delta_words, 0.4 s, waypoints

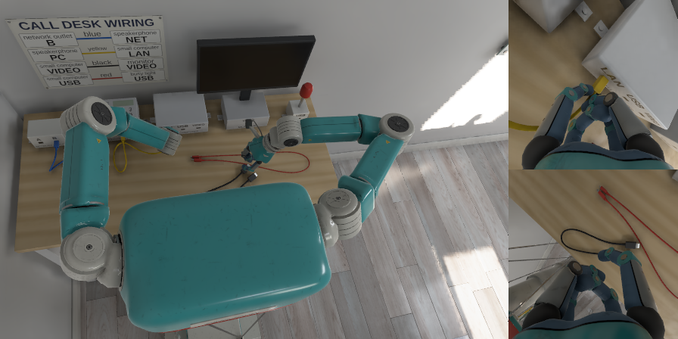R 121 1006 528, -47 88 -1, 88 47 3, 0, tips 0 13 105, 18 0 123, 0 -16 78, -18 0 123. L -146 1155 679, -11 83 55, -18 -56 81, 0, tips 0 -13 105, 8 0 124, 0 15 79, -7 0 124. Base. Camera 1196, 13 89 44, 99 -15 0

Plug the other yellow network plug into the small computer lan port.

R down 1 away 2 tipaway 0t500503497i500500500m500498501r500500500 L down 1 near 5 tipaway 1t500496497i487500493m500502500r513500491 B500500500
